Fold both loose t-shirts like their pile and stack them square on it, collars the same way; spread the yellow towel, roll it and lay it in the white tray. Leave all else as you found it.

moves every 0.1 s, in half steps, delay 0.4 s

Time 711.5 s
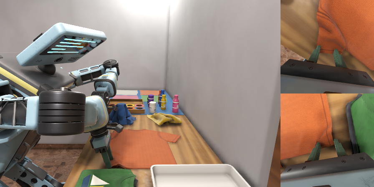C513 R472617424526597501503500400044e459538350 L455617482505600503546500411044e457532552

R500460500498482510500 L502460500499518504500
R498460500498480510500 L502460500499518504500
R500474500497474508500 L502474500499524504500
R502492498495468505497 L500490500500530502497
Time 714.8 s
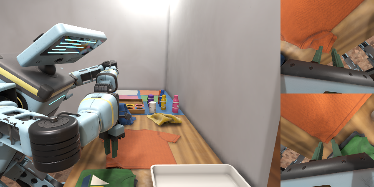C513 R474606421503600502574500432028e457552344 L455608481500600500421500439031e455532557

R500500500502602502500 L500506502500506500500
R500500500504604501500e498498498 L500508502500506500500
R500500500504602501500 L500508502500508500500
R500500500504602503497 L502506502500508500500
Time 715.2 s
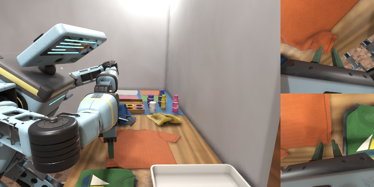C513 R474607421502600502505502400028e457552344 L456609482500600500417500444031e455533556

R500500500504604503500 L502506502500508500500
R500502500502598500500e500496500 L502506500500506500500
R497510504500568502500 L500506500500508500500
R497518506500534502500 L500506502500508500500
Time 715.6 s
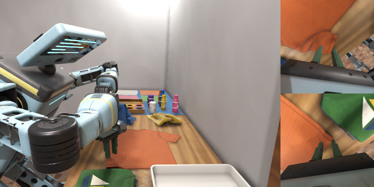C513 R474607421503600502435503424028e457552344 L456610482500600500414500448031e455534557

R495524505498518502500 L500508502500508500500
R495522505498514502500 L502506502500508500500
R495522507497514504500 L502506502500508500500
R497522506500514502500 L500506502500506500500
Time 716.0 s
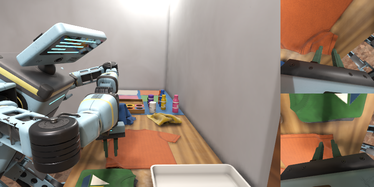C513 R474607421502600502402502481025e457553345 L456612482500600500412500453031e455535557

R497514504500510500500
hold
L500500500
hold
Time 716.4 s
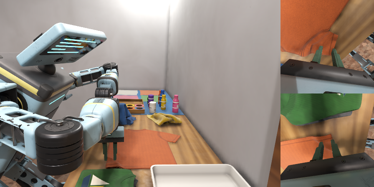C513 R473612423500600500400500493025e459555347 L456613483500600500409500459031e455536557

hold
R502506498 L500506500e501496496
R502510498 L500512500
R502512498 L500512500
R502512498 L500512500
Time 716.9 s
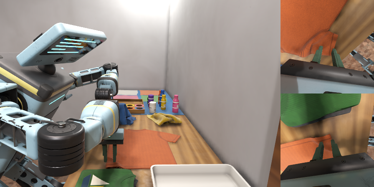C513 R473614423500600500400500498025e459556347 L456613483500600500408500460031e455536557

R502514498 L500514500
R502512498 L500512500500500500497
L500508500500500500496
R500502500500500500496 L500506500500500500496
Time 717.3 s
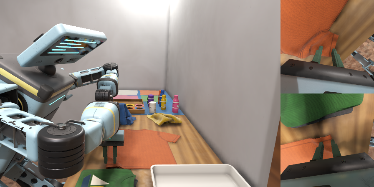C513 R473616423500600500400500498025e459558347 L456615483500600500408500460031e456537557

R502502500
R504502501500500502493 L500504500500500500494
R504500501
R504500501500500500497 L500506500500500500495
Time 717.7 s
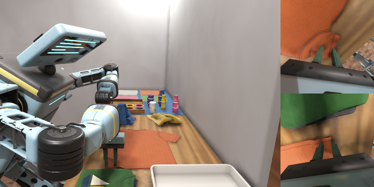C513 R473618423500600500400500498025e459559347 L456617483500600500408500460027e456538557

R506500501
R506502499500500500496 L500504502500500500495
hold
R504500501500500500497 L500506500502500500497
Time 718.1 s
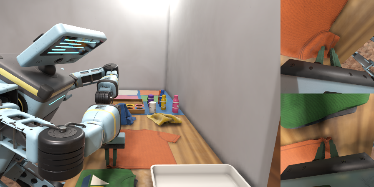C513 R474618423499600500400499498015e459559347 L456617483500600500408500460019e456538557

R504500501
R506502501 L500504500500500500500
hold
R504500501
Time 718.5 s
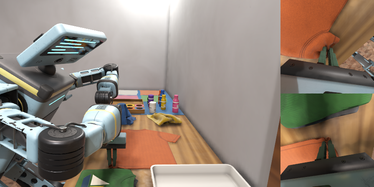C513 R475618422500600500400500498007e459559347 L456617483500600500408500460009e456538557

hold
hold
hold
R502498500499500506500 L506494501499504504500
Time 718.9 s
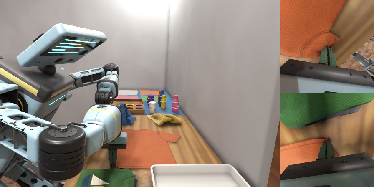C513 R476618423500600500400500498003e459559347 L456617483500600500408500460004e456538556

R504492499500500512500 L514482500497508510500
R508488499500500512500 L520474501496510512500
R506488499500500512500 L522470501497510510500
R506488501500500514500e506490511 L524468502497510510500
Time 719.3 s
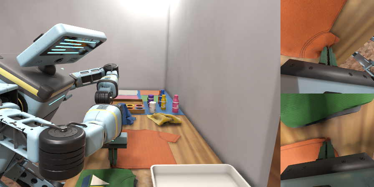C513 R476618423499600500400499498003e459559347 L456617483499600500408500461004e456538556

R508486501500500514500 L526468500496510512500
R508486499500500512500 L528468500496510512500
R508488499500500512500 L530470503497510510500
R508488499500500514500 L532472503497510510500
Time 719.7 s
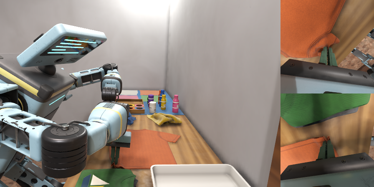C513 R477616422489599500401489498003e460558349 L460611483492600498406491467004e455537558

R508486501500500514500 L534474501497510510500
R510488502500500514500 L534476501498510512500e506492487
R510490500500500512500 L534480501498510512500
R510492500498500512500 L538484502497512510500
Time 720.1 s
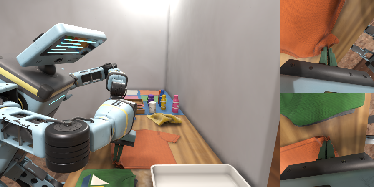C513 R479613423480598500402480498003e461557351 L466604483483599496405483475004e454536559

R510494500500500514500 L538490502497512510500
R510496500500500514500 L538492502497510510500
R510498500500500512500 L536498501498510510500
R510498500500500512500 L536502501498510510500
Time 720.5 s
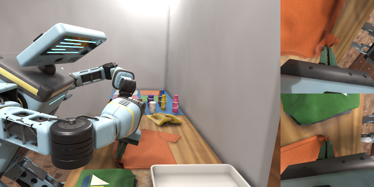C513 R481610422470595500405470498003e462557354 L474600483475597496405474483004e456536556

R510498500500500514500 L536506501497510510500
R510500500500500514500 L536512501496510512500
R510504500498500512500 L534516501496510512500
R510506502498498512500e509496522 L532518501497510510500
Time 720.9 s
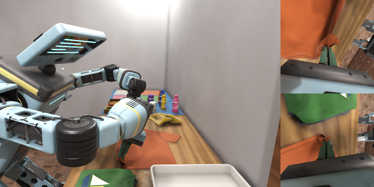C513 R483610423461592499408461498002e464557357 L482598484467594496406467491004e458538552

R508506499500500514500e509494522 L530520503497510510500e513514468
R508504501500500514500e507496521 L528522502498510510500
R508506499500500512500e507498521 L528522500498510510500
R508506501500500512500e507498521 L524524502497510510500
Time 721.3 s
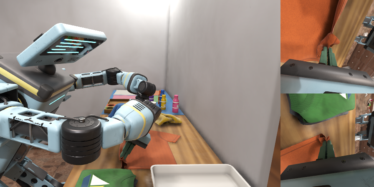C513 R486610422452588499412452498002e466558361 L490601484459591496409459500004e462543546

R506506499500500512500e509498522 L522522501497510510500
R504506501500500514500 L520522501497510510500
R506504501500500512500e507500523 L516518500497510510500
L510512500
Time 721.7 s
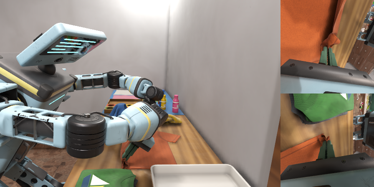C513 R488611422443582498418443498002e467558366 L496605484452587497413452507004e465547538

R500500500500500502500
hold
hold
hold
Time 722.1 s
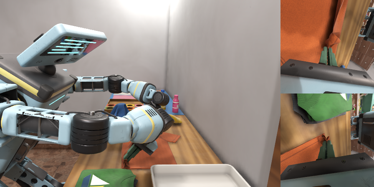C513 R489612423436577498423436498002e469558370 L500610484445584498417446515004e467552530

hold
hold
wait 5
L487492504503498494500
L475484506504494488500
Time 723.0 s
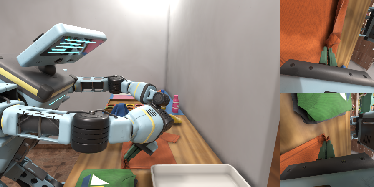C513 R489612422436576498424436498002e469557371 L500610484446584499417446515004e467553529

R500500500 L471480506504492484500
L469482505504492484500
L471484504504492486500
L471486504504490486500
L471488506504492486500
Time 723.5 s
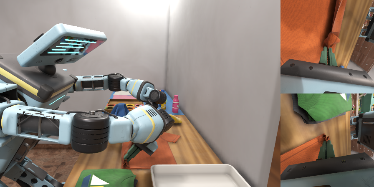C513 R489612422436576498424436498002e469557371 L497608485451587499414451511004e466550534

L469488505504492484500e482474538
L469490505504492486500e483474532
L471492506502492488500e483480530
L471494504502492490500
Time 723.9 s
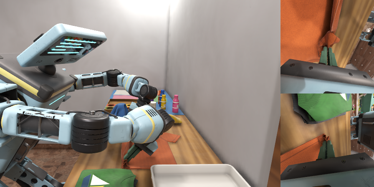C513 R489612422436576498424436498002e469558371 L490605486461592499408461504004e463545545

L471496506502492490500
L471494506502492488500
L471494504502492488500
L471496504504492488500
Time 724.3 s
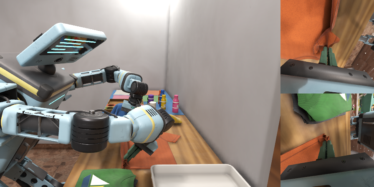C513 R489612422436576498424436498002e469557371 L484603487470595499405470498004e459540552

L471498504503494490500
L481500503501496494500
hold
hold
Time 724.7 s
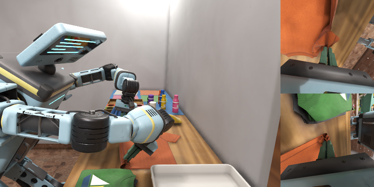C513 R489612422436576498424436498002e469557371 L477601488479598499403479491004e455537558

hold
hold
L502484500499502506500
L504472501498504510500e502484490
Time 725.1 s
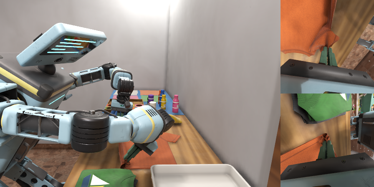C513 R489612422436576498424436498002e469557371 L474601489483598500402483489004e454536560

L508470499498504512500e504486486
L510474500500504512500
L514480500498504512500
L516488500498506514500
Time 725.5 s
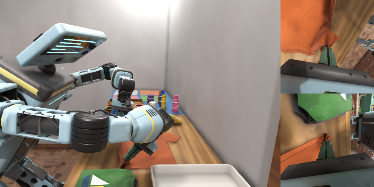C513 R489612422436576498424436498002e469557371 L474599489480598499403480490004e454536560

L520496501498508514500
L526500500498508514500
L534502501496508516500
L538504500496510516500
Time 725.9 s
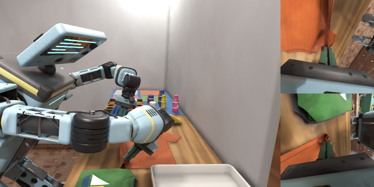C513 R489612422436576498424436498002e469557371 L477594489471596499405471493004e455534557

L540506500496510516500
L540506500496510514500
L536508501494510511500
L534512501495510509500e516512462
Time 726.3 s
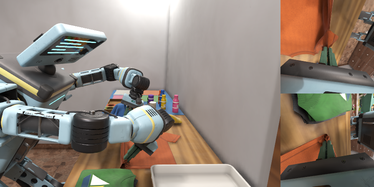C513 R489612422436576498424436498002e469557371 L483594489460592499408460500004e458538553

L532518501495510507500
L532522501495510507500
L530526501495508507500
L526526500495508505500
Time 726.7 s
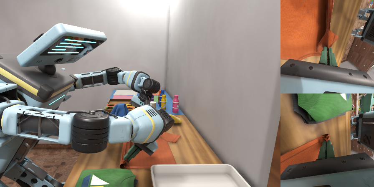C513 R489612422436576498424436498002e469557371 L492596489451587498413451509004e462542544

L522524499495508503500
L520524501498506502500
L518524501498506502500
L516524500498506502500
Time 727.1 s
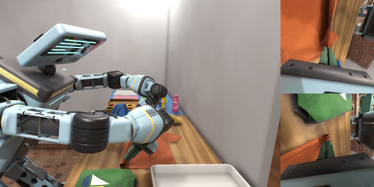C513 R489612422436576498424436498002e469558371 L498601489446584498417447517004e465546536

L514526500496506499500
L510526500496504499500
L506516499
R500500500
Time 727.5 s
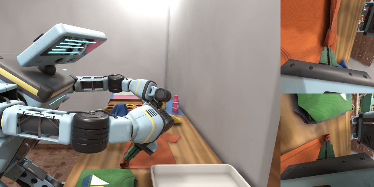C513 R489612422436576498424436498002e469558371 L503606489444583499419446522004e467551530

hold
hold
L496502501
R502502500e501490504 L490502500
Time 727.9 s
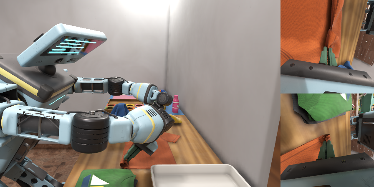C513 R489612422436576498424436498002e469558371 L505610489444583498420446525004e467555526

Re503488507 L486502500
L486502500
R500502500 L488504500
L488504500
L488504498
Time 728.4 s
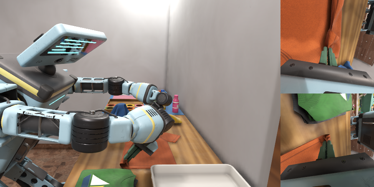C513 R489613422436576498424436498002e469557371 L503610489444583499419446525004e467554527

R500500500500500500506e503496505 L488504500500500502505
Re502496502
L498500500
hold
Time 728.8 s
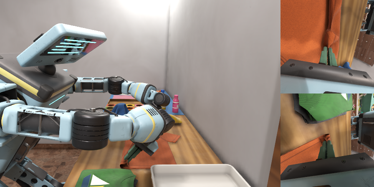C513 R489613422436576498424436498002e469556371 L501611489444583499419446525004e467554531

hold
hold
hold
hold
hold
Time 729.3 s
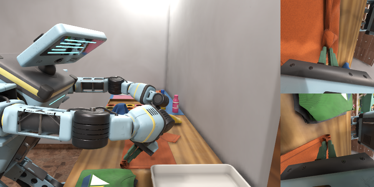C513 R489613422436576498424436498007e469556372 L499611489444583498420446525008e466555532

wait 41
R500502500500500500507 L500500500500500500508
hold
R500500500
hold
hold
hold
hold
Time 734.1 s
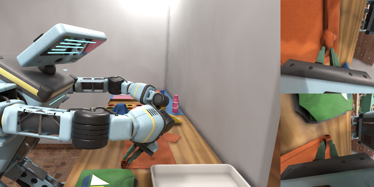C513 R489613422436576498424436498014e469556372 L499611489444583499420446525016e466555532

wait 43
R500500500500500500507 L500500500500500500508
hold
hold
hold
hold
hold
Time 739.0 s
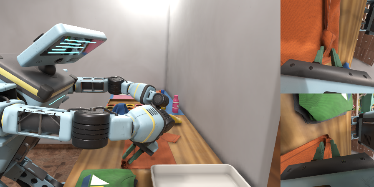C513 R489613422436576498424436498021e469556372 L499611489444583499420446525024e466555532

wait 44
R502500500
R508494499 L508492501
R516488500 L516482500e500486484
R520484501 L518478499
R520484501e505484521 L518478501
R520486501e505480523 L518480501
R520486501e505484523 L520478501
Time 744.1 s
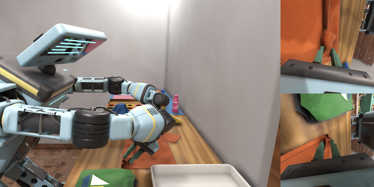C513 R490612422436576498424436498021e469555372 L500610489444583498420446525024e466554532

R520486501e505492523 L520478501
R520484499500500498500e503490519 L518478503500500498500
R520474499500500488500 L508474511502498490500
R518462499499500478500 L499472522503496482500
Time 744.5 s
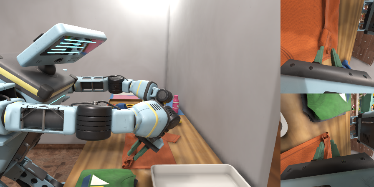C513 R495609423436576498424436498021e470553376 L504605489444583498420446525024e467552527

R516456498500500472500 L491468531503494478500
R517456496501500470500 L492466529503494478500
R517458496500500472500 L494466527503494478500
R519458497500500472500 L494466527503494478500
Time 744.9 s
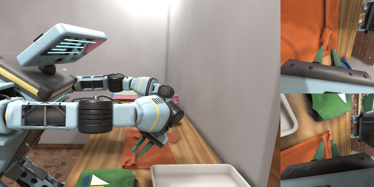C513 R500604422440580498420440498021e470549379 L507600491448585499417449524024e467549525

R519458497502500472500 L492468527503492478500e473466557
R517460496502500474500 L492470525503494480500e475466547
R510476498501500482500 L495480517502496488500
R504492501
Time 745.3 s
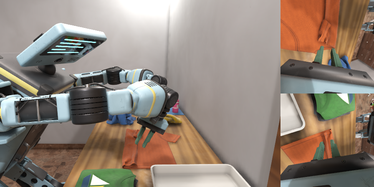C513 R503595422459591498409459498021e468540373 L505593497463593499409464519024e463541541

hold
hold
B501500500
B510500500
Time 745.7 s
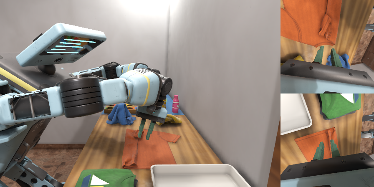C513 R506588422474597499403474497021e465533368 L504588501474597499404475514024e458535551

B524500500
B537500501
B540500501
B532500501
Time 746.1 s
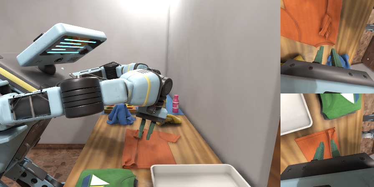C513 R506588421474597499403474498021e465533367 L504588501474597499404474514024e459535551

B515500500
L490494498
hold
R498498500
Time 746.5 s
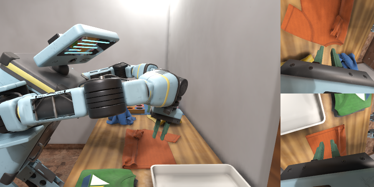C513 R523589422474596499404474497021e479533368 L521588502473596499405474514024e472535551

hold
hold
hold
hold
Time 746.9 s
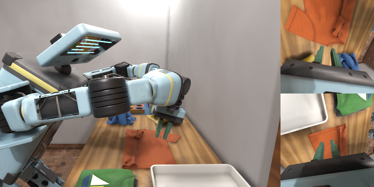C513 R523588422474597499403474497021e483533368 L521588502474597499404474514024e476535551

hold
R514508502501500496500 L528508490499506496500
R524514504500500490500 L556516480500512490500
R528518504500500488500 L565520473500514488500
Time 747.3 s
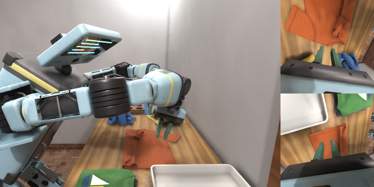C513 R523588422474597499403474497021e483533368 L521588502474597499404474514024e475535551

R528520502500500488500 L560520475498514488500
R526522504500500488500 L556520480498514488500
R521522505500500488500 L551522482500514488500
R522522503502500488500 L547524481500514488500e510512459
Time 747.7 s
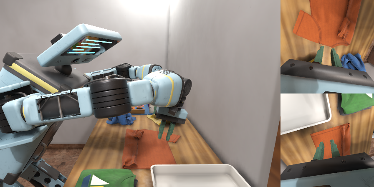C513 R527590423479598499402479497021e483534369 L529590499478598500404479520024e478536547

R520522503502500488500 L543524482498514488500e509510465
R516524502500500488500 L539526484498514488500e507510471
R514526502500500488503 L535526485498514488500
R512526502500500488500 L528526488498514488500
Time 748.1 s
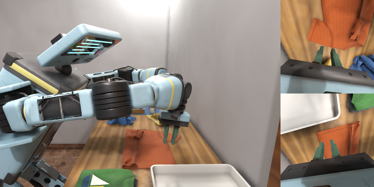C513 R532595424487599499401487497021e484535370 L541595494487599501406487530024e482540536

R510528502500500490500 L524528489500514488500
R508530501501500494500 L520528491499510492500
R508530501 L515528492
R506532499 L513532492500502500500
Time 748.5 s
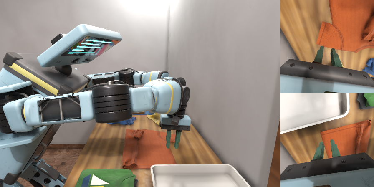C513 R536600424496600500400496497024e484537369 L549600491496600500409496540024e483543529

R504534501 L511534494500504500500
R504536503 L507534493500504500500
R502534502 L505532497
R500522500 L504520499
